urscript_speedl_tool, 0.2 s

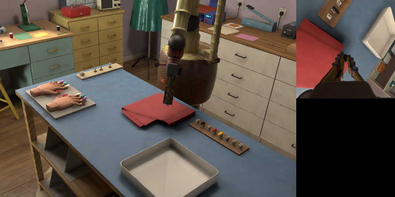R 120 731 1285, -12 90 -42, -14 -43 -89, 10. Camera 1661, 2 49 87, 100 -3 0

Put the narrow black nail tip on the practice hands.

speedl(in_tool([-0.231, -0.066, -0.021, 0.06, -0.17, 0.73]), a=5)
rq_move(244)
